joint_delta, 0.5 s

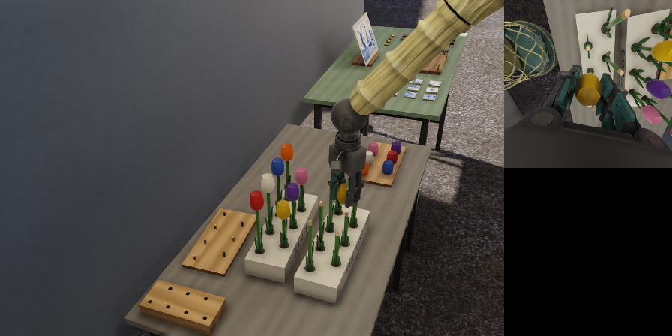R joints 153 -12 9 113 11 -40 122, 658 -68 264, 0 0 -100, 90 -44 0, 36. Torso joints 619. Base. Camera 460 1028 1043, 33 -78 -53, -93 -36 -5

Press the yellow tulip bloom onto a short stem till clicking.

R457502537496462546561490 B500500500
